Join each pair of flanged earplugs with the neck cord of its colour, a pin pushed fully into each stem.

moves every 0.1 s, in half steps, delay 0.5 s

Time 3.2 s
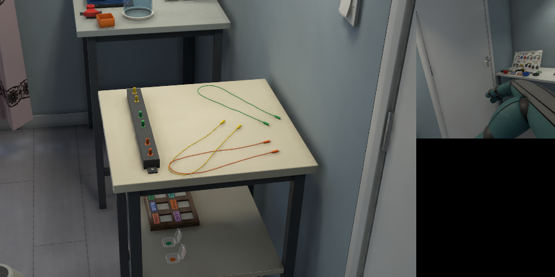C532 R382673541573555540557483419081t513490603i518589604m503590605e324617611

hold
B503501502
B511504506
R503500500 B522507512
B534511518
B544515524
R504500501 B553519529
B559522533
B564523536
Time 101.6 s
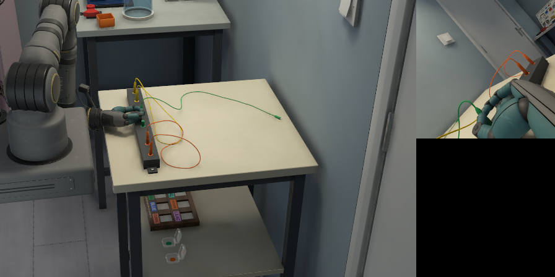C532 R465732657585498552552491415000t516533590i516544592m505537553e416661651

R503500500t500498500i500503500
Rt499491499i499510499m500499503
Rt498491501i499511499m500499506
Rt498494500i499507500m500499506
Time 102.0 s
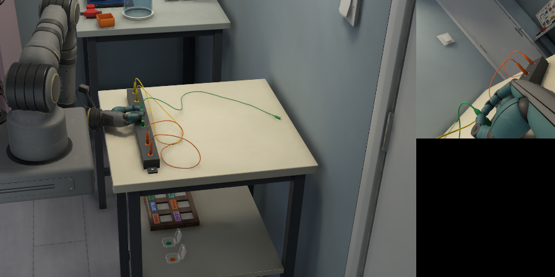C532 R464732656585498552552491415000t517531591i516545592m505537553e416661651

Rt498499500m500500505
Rm500501504
Ri500499500
hold
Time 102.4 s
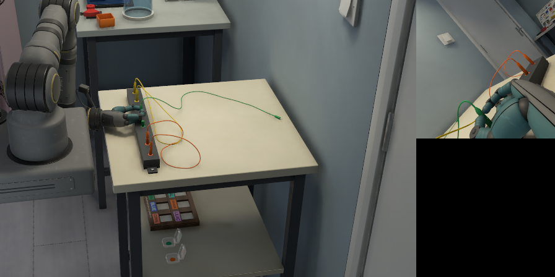C532 R464732657585498552552491415006t516526590i515551592m505537555e416661651

Rm500500501
hold
hold
R493494492
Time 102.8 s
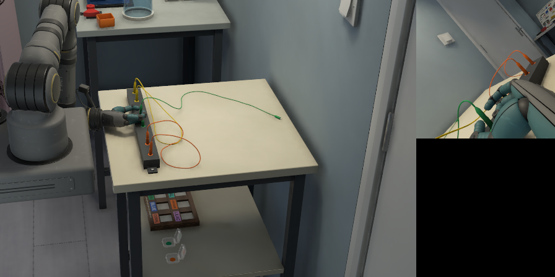C532 R464732657585498552552491415011t514523590i515556592m505536561e416661651

R484484488
R479462484
R480438487
R486420489
R493418492
R498440496
hold
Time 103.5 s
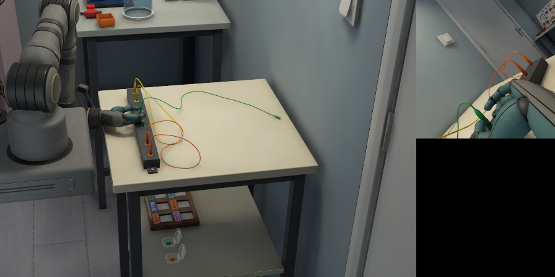C532 R464732656585498552552490415010t514523590i515556592m505537562e415660651

hold
hold
hold
B500504500
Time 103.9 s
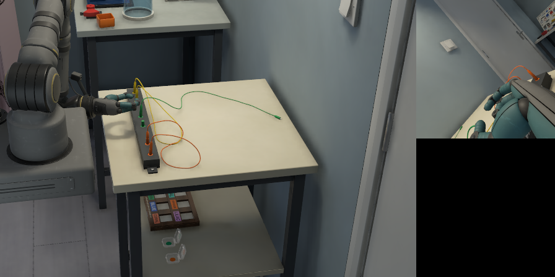C532 R460719654585498552552491415010t514523590i515556592m505537562e414647644

B500516500
B500533500
B500547500
B500553499
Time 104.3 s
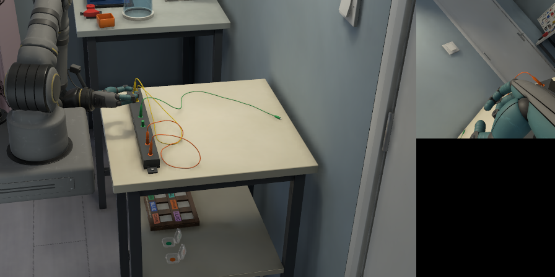C532 R460716654585497552552490415010t514523590i515556592m505537562e414646644

B500552499
B500543500
B500528500
hold
